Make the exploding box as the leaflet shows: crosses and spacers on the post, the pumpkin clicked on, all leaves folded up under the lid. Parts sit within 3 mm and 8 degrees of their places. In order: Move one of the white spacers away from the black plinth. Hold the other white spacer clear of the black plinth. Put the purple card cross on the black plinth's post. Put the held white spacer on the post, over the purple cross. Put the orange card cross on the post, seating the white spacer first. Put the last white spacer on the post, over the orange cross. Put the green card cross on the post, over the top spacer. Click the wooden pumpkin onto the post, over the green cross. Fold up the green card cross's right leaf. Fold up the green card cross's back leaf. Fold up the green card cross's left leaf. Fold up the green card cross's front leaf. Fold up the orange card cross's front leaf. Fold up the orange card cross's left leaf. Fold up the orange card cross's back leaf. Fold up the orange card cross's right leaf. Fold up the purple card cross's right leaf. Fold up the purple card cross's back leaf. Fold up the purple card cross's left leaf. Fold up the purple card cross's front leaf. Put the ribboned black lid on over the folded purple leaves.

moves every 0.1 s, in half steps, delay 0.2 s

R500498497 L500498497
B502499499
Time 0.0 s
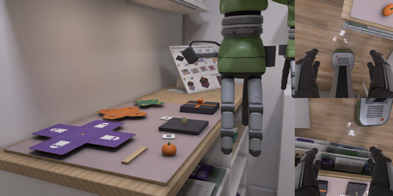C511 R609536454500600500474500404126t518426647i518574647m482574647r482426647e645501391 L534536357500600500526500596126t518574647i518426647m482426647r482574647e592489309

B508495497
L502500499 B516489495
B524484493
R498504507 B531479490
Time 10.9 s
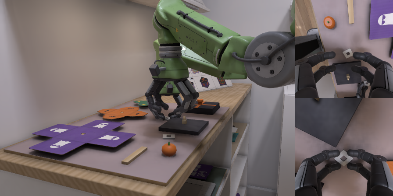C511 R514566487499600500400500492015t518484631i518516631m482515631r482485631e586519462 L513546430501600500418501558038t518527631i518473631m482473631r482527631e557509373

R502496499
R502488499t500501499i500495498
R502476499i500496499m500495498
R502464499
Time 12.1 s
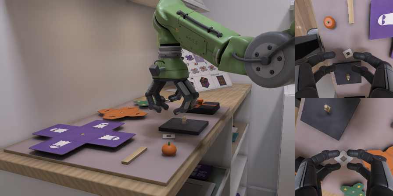C511 R514549486499600500400499492014t518484630i518515631m482515631r482484631e584510463 L513547430501600500418501558038t518527631i518473631m482473631r482527631e557509373

hold
R501500512500498500500
R502500526502496499500
R501502544503494498500
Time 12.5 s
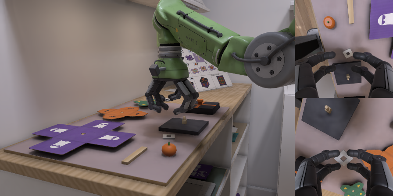C511 R514549486499600500400499492014t518484630i518515631m482515631r482484631e584509463 L513547430501600500418501558038t518527631i518473631m482473631r482527631e557509373

R499508558503490498500
R500534550502490499500
R500560533503494500500
R501564514m500494496r500507496
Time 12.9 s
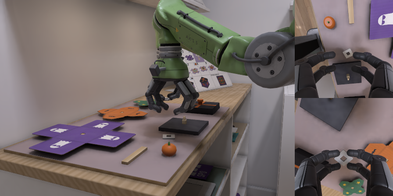C511 R514550495501600502401501487014t518484630i518515631m482515631r482484631e582509465 L513546430501600500418501558038t518527631i518473631m482473631r482527631e557509373

R502550503i500495497m500493496r500508496
R503536498
R502524496i500496498m500494497r500507496
R500512497t500501500m500495498r500506497
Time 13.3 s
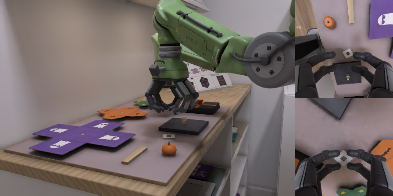C511 R514562500501600502401502485014t518484630i518515631m482515631r482484631e582515466 L513547431501600500418501558038t518527631i518473631m482473631r482527631e557509373

hold
hold
hold
Ri500497499m500496498r500505498 L502504509
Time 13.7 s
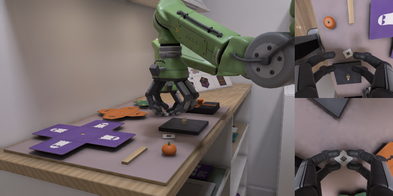C511 R514565500501600503401501485014t519484631i518515631m482515631r482484631e582517466 L513547430501600500418501558038t518527631i518473631m482473631r482527631e557509373

R502496499i500499500m500499500r500502500 L499508518
R503488500t500499500i500501500m500501500r500499500 L497510520
R503476500t500498500i500502500m500502500r500498500 L498508517
R502464499t500497500i500503500m500503500r500497500 L498506511
